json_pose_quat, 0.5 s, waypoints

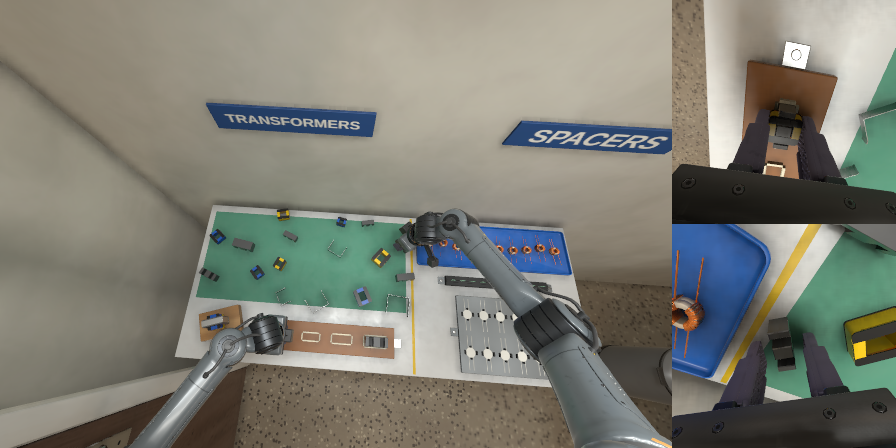R 504 -223 822, 14 11 -98, -61 79 0, 40. L 216 161 832, 0 0 -100, 100 -8 0, 31. Base. Head 0 69. Camera 216 0 1733, 36 0 -93, 0 -100 0
{"right": {"position": [0.504, -0.223, 0.822], "rotation": [0.084, -0.321, 0.943, 0.029], "gripper": 0.040}, "left": {"position": [0.216, 0.161, 0.832], "rotation": [0.001, -0.734, -0.679, -0.001], "gripper": 0.031}, "base": [0.000, 0.000, 0.000], "head": [0.001, 1.201]}

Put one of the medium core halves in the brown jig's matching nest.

{"right": {"position": [0.503, -0.224, 0.822], "gripper": 0.014}, "left": {"position": [0.216, 0.160, 0.832], "rotation": [0.000, -0.734, -0.679, 0.000], "gripper": 0.045}}
